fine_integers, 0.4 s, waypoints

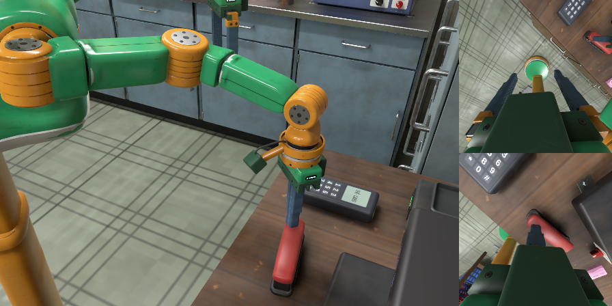R 437 -263 60, 0 1 -100, 0 -100 -1, 0. L 391 -12 260, 0 0 -100, 0 -100 0, 80. Camera 170 -737 587, 25 77 -58, 95 -30 0
43724,-26252,6004,-31332,-22,-15,0,39054,-1206,26013,-31414,-33,14,8000

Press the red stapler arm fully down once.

43681,-26195,5178,-31326,4,11,11,39059,-1196,25999,-31414,-30,7,8000
